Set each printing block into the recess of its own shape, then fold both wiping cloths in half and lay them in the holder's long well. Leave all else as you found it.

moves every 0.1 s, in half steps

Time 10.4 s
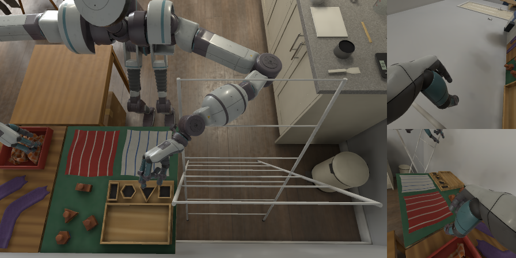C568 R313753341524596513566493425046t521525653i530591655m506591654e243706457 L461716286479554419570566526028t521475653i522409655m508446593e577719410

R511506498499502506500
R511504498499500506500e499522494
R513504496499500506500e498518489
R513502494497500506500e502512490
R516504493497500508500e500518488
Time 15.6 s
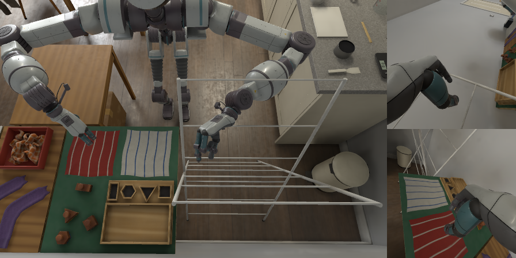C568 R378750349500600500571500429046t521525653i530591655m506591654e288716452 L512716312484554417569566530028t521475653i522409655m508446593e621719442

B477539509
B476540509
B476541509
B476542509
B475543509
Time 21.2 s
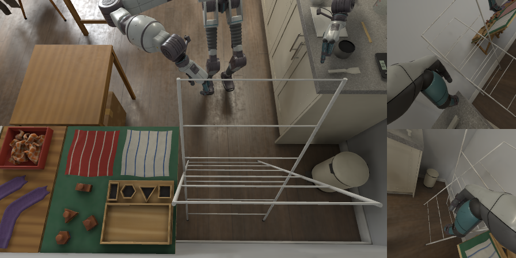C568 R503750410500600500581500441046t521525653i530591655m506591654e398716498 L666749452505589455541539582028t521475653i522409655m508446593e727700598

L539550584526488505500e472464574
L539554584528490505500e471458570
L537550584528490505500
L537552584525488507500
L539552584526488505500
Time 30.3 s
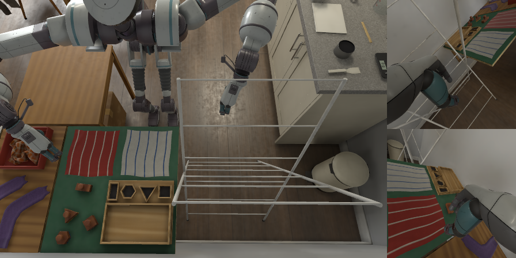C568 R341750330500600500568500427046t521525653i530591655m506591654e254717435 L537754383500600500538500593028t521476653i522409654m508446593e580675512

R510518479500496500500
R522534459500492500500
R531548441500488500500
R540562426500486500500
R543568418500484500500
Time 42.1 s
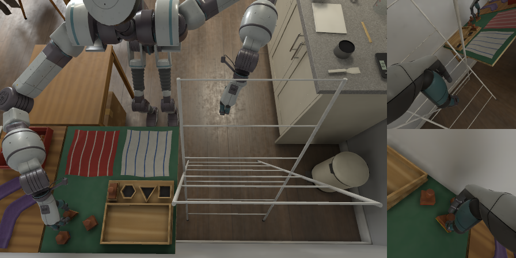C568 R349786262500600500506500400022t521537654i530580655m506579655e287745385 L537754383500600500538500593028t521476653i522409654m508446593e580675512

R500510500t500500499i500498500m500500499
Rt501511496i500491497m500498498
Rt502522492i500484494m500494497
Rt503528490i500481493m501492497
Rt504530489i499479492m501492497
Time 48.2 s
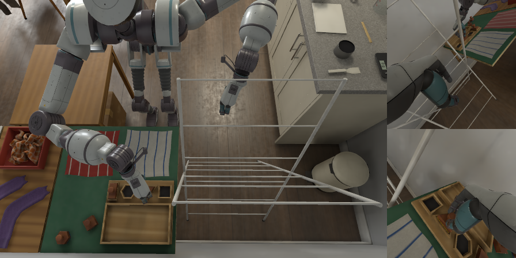C568 R441784289500600500541500409017t522539653i530578654m506577653e327752360 L537754383500600500538500593028t521476653i522409654m508446593e580675513

R500516500
R500510500
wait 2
R500504500t501515495i500488496m500495498
R500502502t500505499i500496499m500498499
Rt500499500i500501500m500501500
R500498500
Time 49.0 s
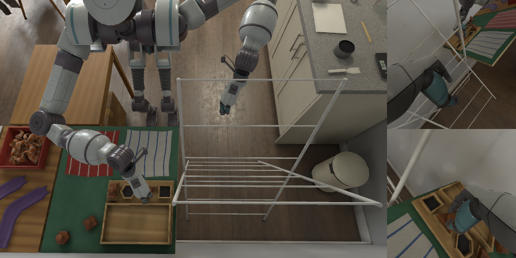C568 R441784289500600500541500409020t522538653i530579655m506578653e327753360 L537754383500600500538500593028t521476653i522409654m508446593e580675513

R500492500i499501500m500501500
R500482500t500499500m500501500
R498470500500498500500t500498500i500503500m500503500
R491466494t500493500i500507500m500508500
R469472482500494500500t500489500i500510500m500511501e475476502
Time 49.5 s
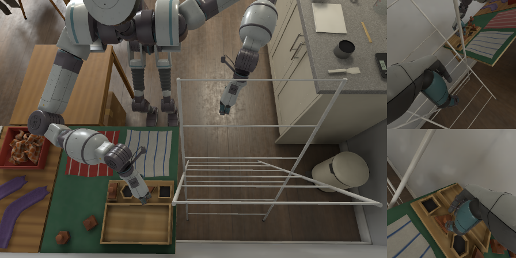C568 R439779288500600500542500409031t522533653i530585655m506584654e326750360 L537754383500600500538500593028t521476653i522409654m508446593e580675513

R447484470500488500500t500490500i500508500
R422492457500484500500
R409498451502482498500m500502500
R400500447502480498500
R400500447500480498500e447482523
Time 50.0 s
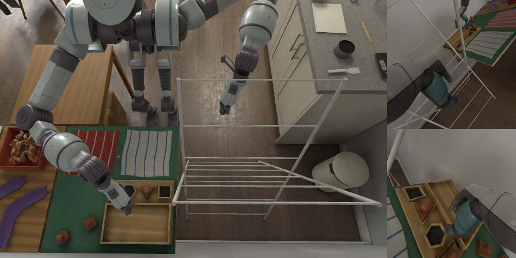C568 R418777277500600500556500417046t521525653i530591655m505591654e314746364 L537754383499600500538500593028t521476653i522409654m508446593e580675513

R402500447500480500500
R402500447500480500500
R402500447500480500500
R402502445500480500500
R402502445500480500500
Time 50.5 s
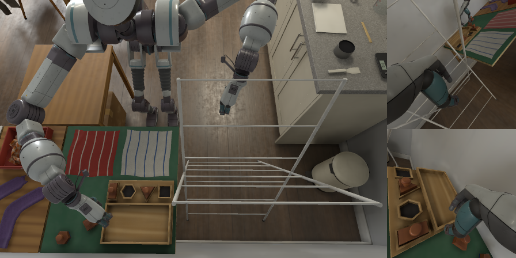C568 R393777263500600500570500428046t521525653i530591655m505591654e306743368 L537754383500600500538500593028t521476653i522409654m508446593e580675513

R402500447500480500500e489486504
R402500447500480500500e496482497
R402500447498482500500
R404502448500480500500
R402502447500480502500
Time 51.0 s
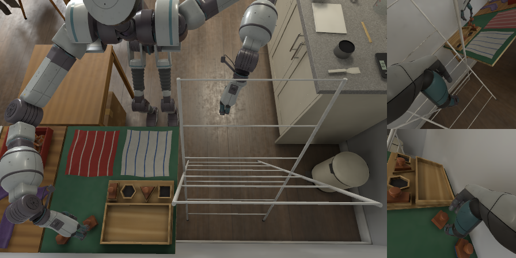C568 R368777250501600500581500442046t521525653i530591655m505591654e306740367 L537754383500600500538500593028t521476653i522409654m508446593e580675512

R404498446500480502500
R405502450500482502500
R417504454500482502500
R430508463500486502500
R456512476500490502500
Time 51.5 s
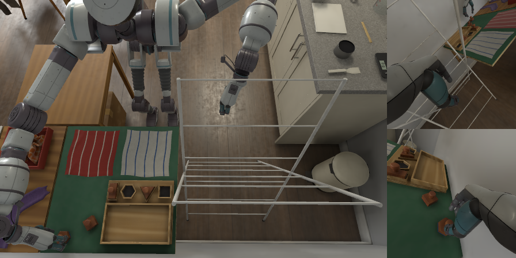C568 R347778239501600500589499454046t521525653i530591655m505591654e317732358 L537754383500600500538500593028t521476653i522409654m508446593e580675512

R478514488
R493510495
hold
hold
hold
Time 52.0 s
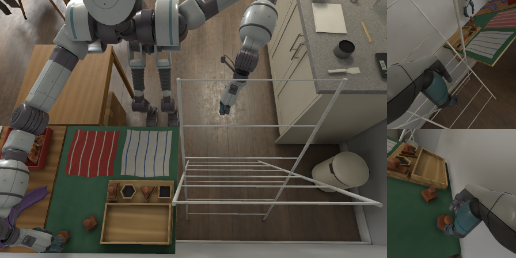C568 R345780238500600500590500455046t521525653i530591655m505591654e320731356 L537754383500600500538500593028t521476653i522409654m508446593e580675512

R500506498
R499514496t500501500i500498500m500499500
R499522494t500505500i500494500m500495500
R501526496t500508500i500491500m500492500
R502526498t500510500i500490500m500490500
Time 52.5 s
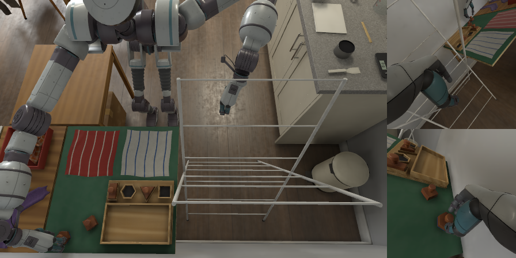C568 R345784237500600500590500455033t522531653i530583655m505585654e323732355 L537754383500600500538500593028t521476653i522409654m508446593e580675512

R500524500t500510500i500494500m500489500
R498516500t500508500i500494500m500495500
Rt500498500i500499500m500496500
R500502500t501508497i500491497m500498498
Rt502521493i500483494m501494497
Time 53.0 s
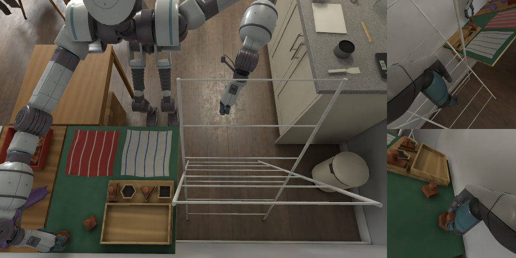C568 R345787237500600500589500455019t521537652i530578654m506576653e324733355 L537754383500600500538500593028t521476653i522409654m508446593e580675512

R500502500t503530489i500479492m501492496
Rt504530489i499479492
R500498500t504530489i498478492m500491497
R500488500
R500470500e490482500
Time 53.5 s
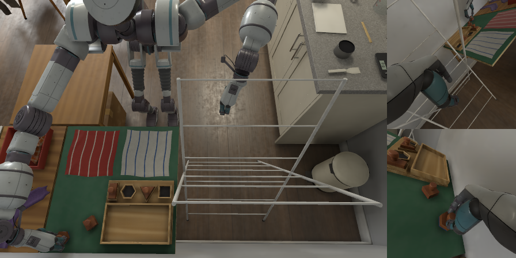C568 R345786237500600500590500455017t521539652i529577654m505575653e323733355 L537754382500600500538500593028t521476653i522409654m508446593e580675512

R506440503t504527490i500479492m501492497e479474504
R515416509t504525492i500481494m501493498
R538418527t503522493i500482494m501494498
R559434543t503521493i499484494
R579464557t503519495i499485495m501495498
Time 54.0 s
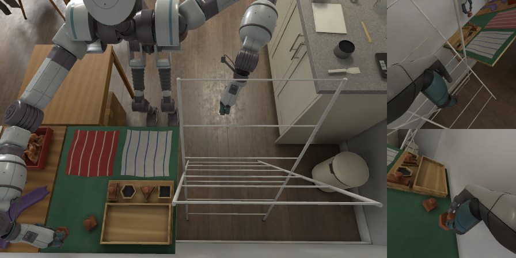C568 R354768243499600500589501455017t522539652i531577655m506575654e314730359 L537754383499600500538500593028t521476653i522409654m508446593e580675512

R590484563t502517495i498487495e453526534
R595498568t502516495i499487496m500496498
R595500570t502516495i499488496
R597500571i499487496
R597500569t503518494i499486495
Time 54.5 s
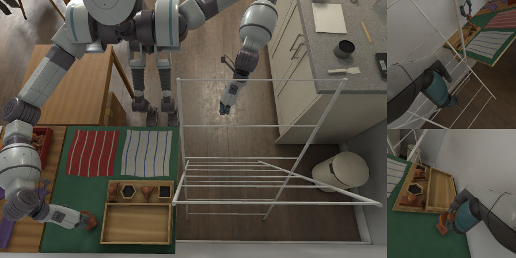C568 R378767260499600500589501455017t522538652i530577655m505575654e305736366 L537754383499600500538500593028t521476653i522409654m508446593e580675513

R597500569t503519494i499485495m501495498e492514511
R595500568e495510507
R593500568t503520494i499484495e499510504
R595502568e506514501
R595502568e511512498
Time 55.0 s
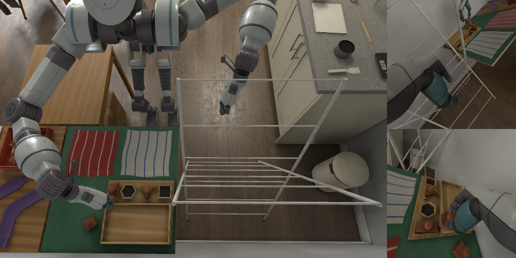C568 R402768278499600500589500455017t522538652i530577655m506575653e304740368 L537754383500600500538500593028t521476653i522409654m508446593e580675512

R592510566
R572528552
R550548536
R525552519
R509540506t502519494i499485495
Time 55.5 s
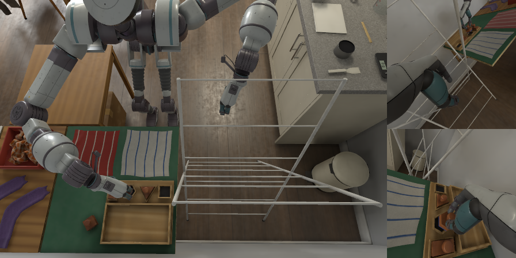C568 R416776288500600500590500455017t522538652i530577655m506575653e308745368 L537754383500600500538500593028t521476653i522409654m508446593e580675512

R500520500
hold
hold
hold
R500504502
R501508504500498500500
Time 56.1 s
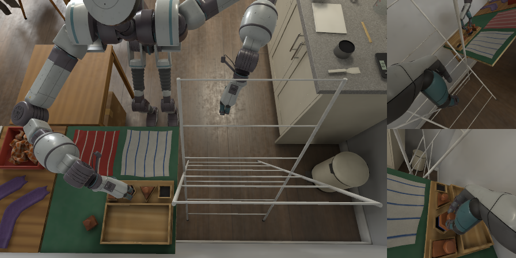C568 R416778288500600500590500455017t522538652i530577655m506575653e308747368 L537754383500600500538500593028t521476653i522409654m508446593e580675512

R501512506
R501514504500498500500
R502518502
R502522500
R500520500
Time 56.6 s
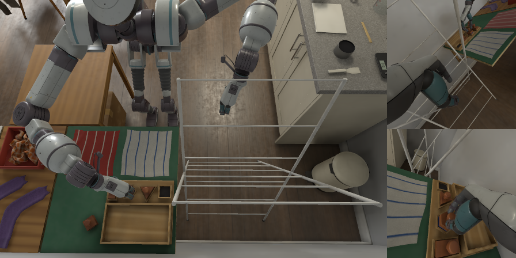C568 R417782289500600500590500457017t522538652i530577655m506575653e308749369 L537754383500600500538500593028t521476653i522409654m508446593e580675512

R500516500
R500508500
R500504500
hold
hold
R500500500t501510498i500492498m500498499
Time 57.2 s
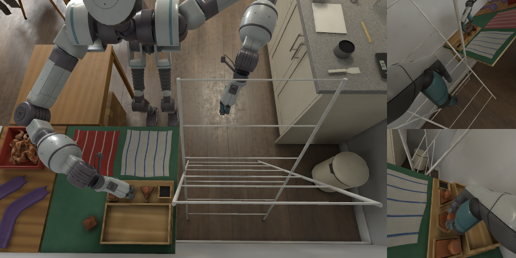C568 R417784289500600500590500457017t522538652i530577655m506575653e308750370 L537754383500600500538500593028t521476653i522409654m508446593e580675512

R500498500t500501500i500499500m500499500
Rt500499500i500501500m500501500
R500496500
R500488500i500501500m500501500
R500478498t500500499i500501500m500501500e497484495
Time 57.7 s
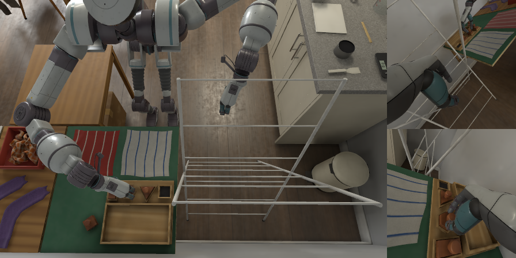C568 R417784289500600500590500457021t522536653i530579655m506577654e308750369 L537754383500600500538500593028t521476653i522409654m508446593e580675512

R497470495t500496500i500505500m500506500
R490468490500502500500t500490500i499510499m500512500
R470478476500506500500t500488501i499511500m500513501
R449486458500510500500t500493501
R428494440500514500500i500503500
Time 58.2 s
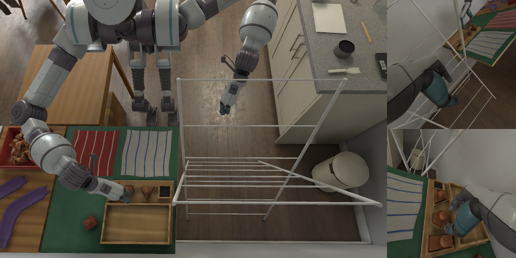C568 R411777284500600500588500453045t522525653i530591655m506590655e306746369 L537754383499600500538500593028t521476653i522409654m508446593e580675512

R419498430500516500500m500501500
R414500425500518500500e485484503
R412500425498518500500
R410500425498520502500
R414502427500518502500
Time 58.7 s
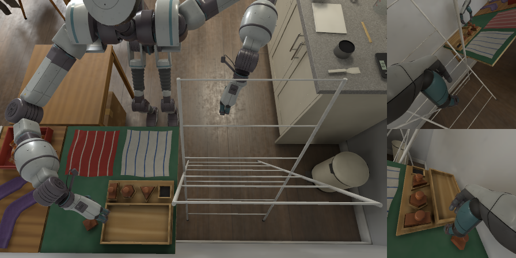C568 R389777266500600500580500440046t522525654i530591655m506591655e303743369 L537754383500600500538500593028t521476653i522409654m508446593e580675513

R423504433500516502500
R435508443498514502500
R456512461498510502500
R477514480
R493512495
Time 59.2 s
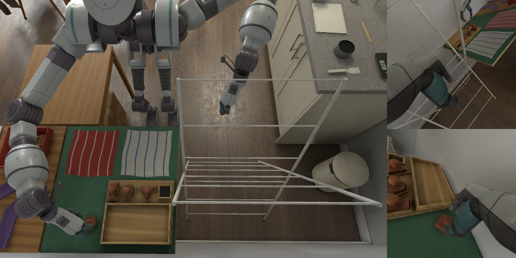C568 R375779253500600500574500432046t522525654i530591655m506591655e305742368 L537754383500600500538500593028t521476653i522409654m508446593e580675513

hold
R500500500500502500500
hold
R500500500
hold
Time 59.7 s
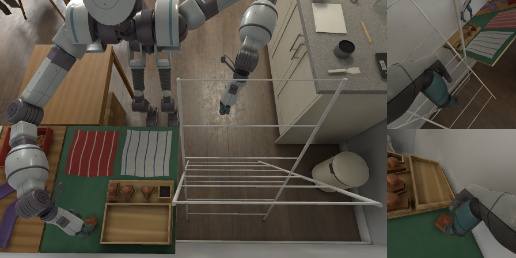C568 R375780253500600500573500432046t522525654i530591655m506591655e305742368 L537754383500600500538500593028t521476653i522409654m508446593e580675513

R502506500
R502512498t500503500i500498500m500498500e500498500
R502522498t500506500i500495500m500494500
R500526498t500509500i500492500m500491500
R500530500t499511500i500490500m500490500
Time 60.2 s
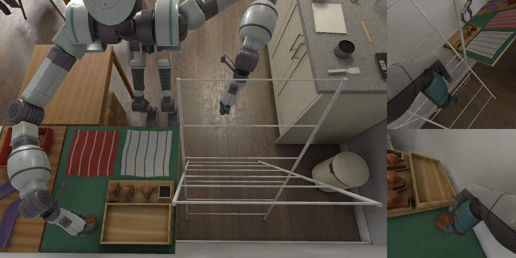C568 R375784253500600500573500432032t522532654i530585655m506584655e305743368 L537754383500600500538500593028t521476653i522409654m508446593e580675512

R500522498t499510500i500489500m500495500
R500514500t500504500i500495500m500494500
R502508500i500499500m500499500
R500506500t501512496i500493497m500496498
Rt502523492i500486495m500494497
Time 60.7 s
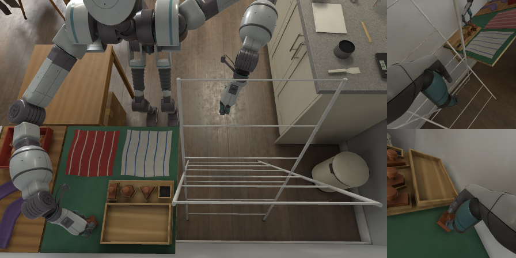C568 R375787253500600500573500432019t521539653i530578654m506578654e305744369 L537754383500600500538500593028t521476653i522409654m508446593e580675513

Rt503525491i500485495m500493497
Ri499484495
R500500500t503523492
R500488500m501493497
R500472500t503520493i499485495m501494498
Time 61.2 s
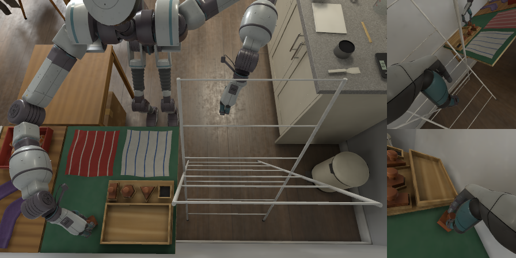C568 R375786253500600500573500432017t521540652i530578654m505577654e305744369 L537754383500600500538500593028t521476653i522409654m508446593e580675513

R506442501t502514496i500489497m501496499
R513420504500502500500
R534414512498508500500t502515495i499488496e496462489
R557432523500512500500m500495498
R584458532500516500500t502517495i499487496m500494498
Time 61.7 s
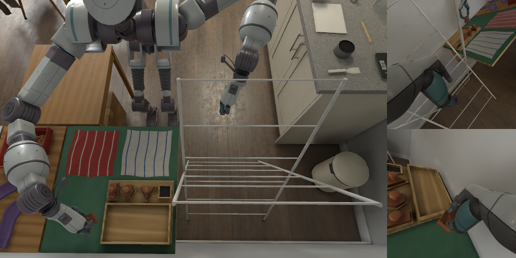C568 R383768256500600500569500428018t521540652i530578654m506577654e305737367 L537754383500600500538500593028t521476653i522409654m508446593e580675512

R599484538500520500500t502520493i499486495m500494497
R607496540500522500500t503522493i499485495m501494497
R608498542500522500500e530502481
R608498542500522500500i500484495
R608498542500522500500t503523492
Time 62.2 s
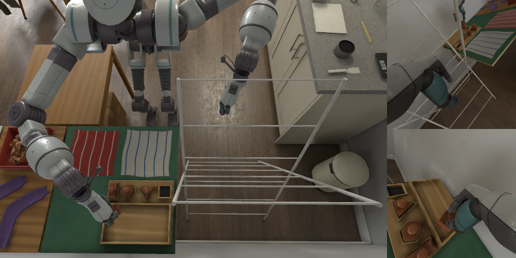C568 R410767266500600500553500415017t521540652i530578654m506577654e311738363 L537754383500600500538500593028t521476653i522409654m508446593e580675512

R608500542500522500500
R608500542500522500500e558506472
R606500542500522500500e565502469
R606498542500522500500e573502469
R608500542500522500500e581504470
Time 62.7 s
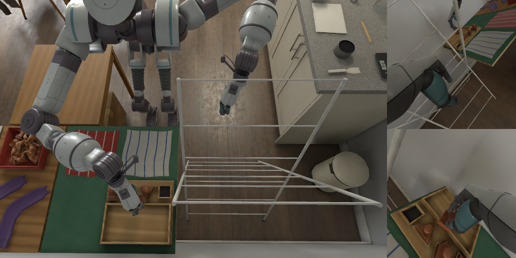C568 R438767277500600500536500407017t521540652i531578654m506578654e327740355 L537754383500600500538500593028t521476653i522409654m508446593e580675512

R606500542500522500500e587504471
R604504541500522502500e588504473
R596512540500520502500t503522493e588508477
R576530530500514500500e567516488
R547546519500510500500
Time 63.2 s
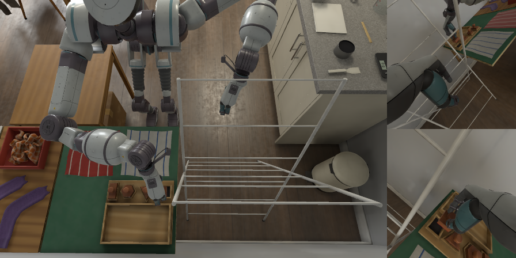C568 R461771286500600500520500402017t521540653i531578654m506578654e348742350 L537754383500600500538500593028t521476653i522409654m508446593e580675512

R521550508
R508538503t502515495i499488496m500495498
R500520500t502513496i499489497m500496499
hold
Rt502514496
hold
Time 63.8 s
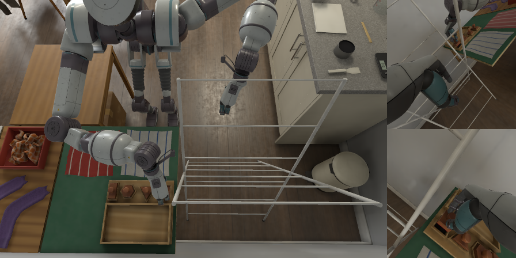C568 R463778287500600500518500402018t522540653i531578655m506578654e350746351 L537754383500600500538500593028t521476653i522409654m508446593e580675513

R498502500
R497504506
R496508509
R498512510500498500500
R499518504t502513497i499490497
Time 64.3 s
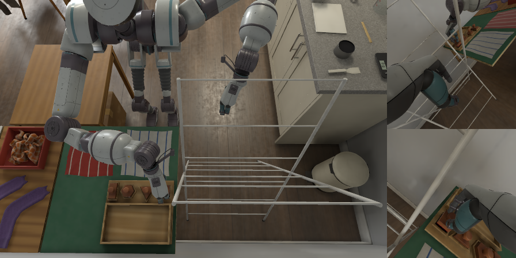C568 R462780288500600500519500402018t522540653i531578655m506578654e349747351 L537754383500600500538500593028t521476653i522409654m508446593e580675513

R500520502
R500522500
R500520500m501497499
R500518500t502512497e500504502
R500510500t502511497i499491497e498498502
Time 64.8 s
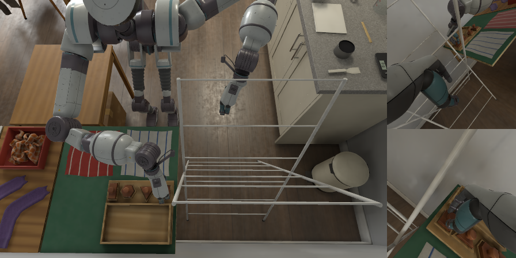C568 R462784289500600500519500402018t522539653i530578654m506577654e349750352 L537754383500600500538500593028t521476653i522409654m508446593e580675513

Rt502512496i499491497m500497499
Rt502514496i499490497
Rt502517495i499488496m500496498
R500506500t502514496i499490497
R500504500t501505499i500497499m500499500
R500502500t500499500i500501500m500501500
hold
R500500500t500499500i500501500m500501500
R500490500t500499500i500501500m500501500
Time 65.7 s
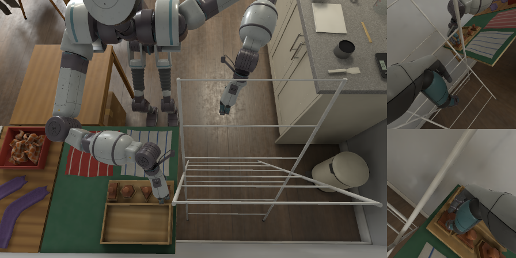C568 R462785288500600500519500402022t521537653i530580654m506579654e349749352 L537754383500600500538500593028t521476653i522409654m508446593e580675512

R500476500t500497500i500503500m500504500
R498452502t500492500i500507500m500507500
R491440504500502498500t500490500i500510500m500510500
R469450515501504496500t500491500m500508501e467482500
R444476528501504494500e439498513
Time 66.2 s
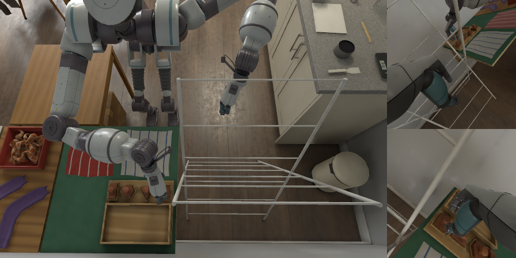C568 R460774290501600500518500402042t521527653i530590654m506589654e347745351 L537754383499600500538500593028t521476653i522409654m508446593e580675512

R417492540501506492500m500502500e409514528
R402500549502508488500m500501500e395524542
R395504554503508486500e384524554
R393504554503508486500e383522562
R393504554502508488500e386518567
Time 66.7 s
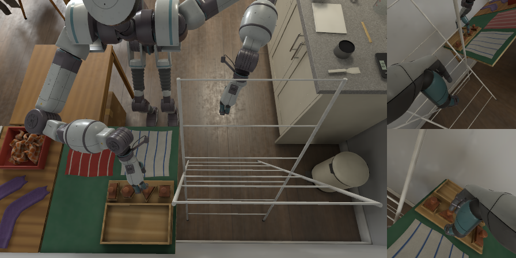C568 R436773302512599500512498401045t521525653i530591654m506591654e320750362 L537754383499600500538500593028t521476653i522409654m508446593e580675513

R392506555502508488500e389514573
R392504555502508488500e388508581
R392504555504508487500e388500589
R392504555504508487500e391494596
R393504554503508486500e393486604
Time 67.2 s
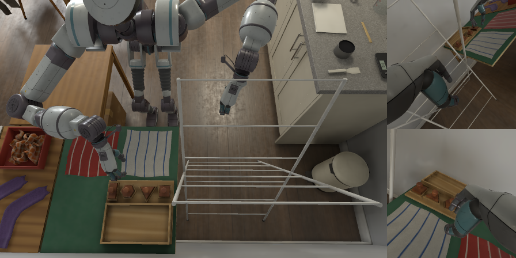C568 R410774316523597500505499400045t521525653i530591654m506591655e292752384 L537754383499600500538500593028t521476653i522409654m508446593e580675513

R399504551502508488500e404480602
R412504545502508490500e418474595
R437504533503506492500
R460502519
R482502507
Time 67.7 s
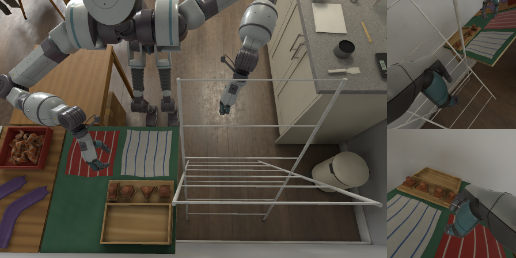C568 R391775326531595499499500400045t521525653i530591654m506591655e273747405 L537754383499600500538500593028t521476653i522409654m508446593e580675513

R496500501
hold
R500500500
B499500500
B492500498
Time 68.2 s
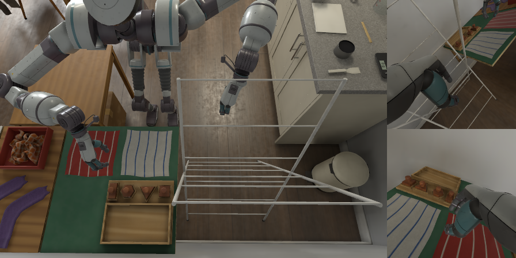C568 R390775326530595500499500400045t521525653i530591654m506591655e272746406 L537754383500600500538500593028t521476653i522409654m508446593e580675513

B478499494
B461499489
B448499486
B440499484
B439499484
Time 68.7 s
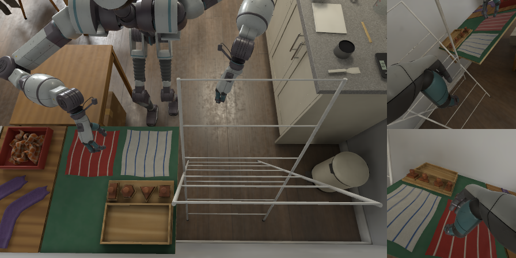C568 R383775351530595499495500400046t521525653i530591654m506591655e269746431 L533754401500600500542500591028t521476653i522409654m508446593e581675526

B444500485
B453500487
B467500490
B483499495
hold
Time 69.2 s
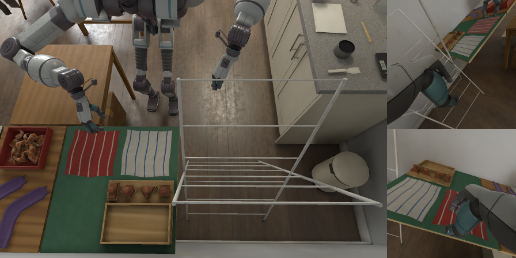C568 R379774372530595497491499400046t521525653i530591654m506591655e268746459 L530754417500600499545501589028t521476653i522409654m508446593e583675541

hold
hold
hold
hold
hold
